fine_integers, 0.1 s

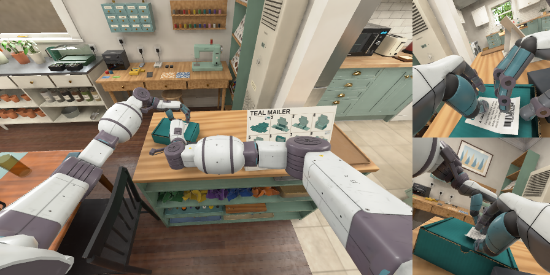R 693 229 101, 63 25 -74, 77 -5 64, 21, tips 20 35 154, 33 76 155, 9 75 155. L 775 206 98, -8 -44 -89, -43 82 -37, 23, tips 22 -38 153, 30 -81 155, 6 -81 154. Base. Head 6 46. Camera 120 8 660, 69 7 -72, 10 -99 0
69309,22938,10108,18561,19336,9509,2062,2047,3473,15368,3348,7604,15460,939,7545,15467,77474,20624,9803,6136,-28336,6343,2255,2219,-3776,15291,3000,-8067,15459,592,-8074,15425,0,0,0,1005,8010

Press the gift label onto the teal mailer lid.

68986,23010,10055,18569,19336,9512,2140,2047,3477,15369,3346,7665,15490,937,7548,15464,77474,20521,9101,6121,-28302,6467,3441,2018,-2583,15489,3011,-8038,15520,590,-8081,15422,-1,-2,2,1000,8010
